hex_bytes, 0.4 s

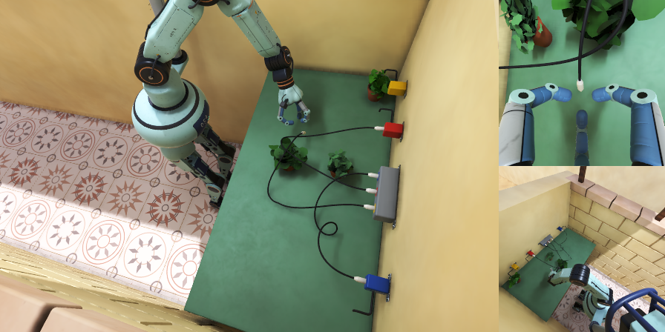R 52 949 701, 24 85 -47, -67 50 55, 34, tips 0 -25 133, 22 12 133, -21 12 132. Base. Camera 1043, -13 87 48, 99 15 0

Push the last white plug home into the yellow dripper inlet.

7C88008EA79D77E7BAC45800800800800800800800800800800800800
